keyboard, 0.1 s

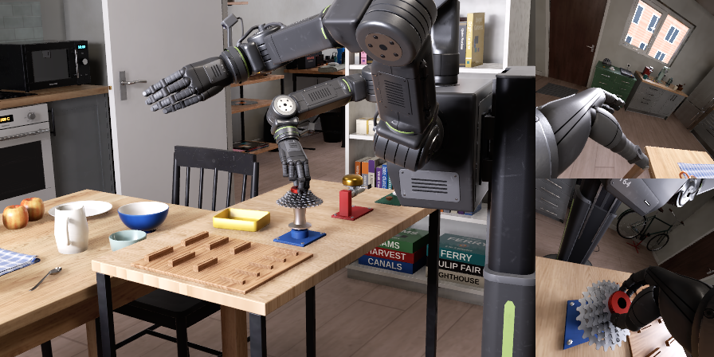R 67 442 1764, 0 100 -1, 26 -1 -96, 35, tips 13 17 104, 21 64 105, 5 64 105, -8 34 53, -18 33 48. L -183 143 1277, -83 45 34, 38 0 93, 81, tips 13 10 103, 18 -89 104, 3 -89 105, -11 -90 102, -24 -88 86. Base. Camera 567, -1 23 97, 100 3 0

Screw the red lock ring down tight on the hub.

R> e11 x15 thumb 1 -3 2 index 0 2 1 middle 0 1 2
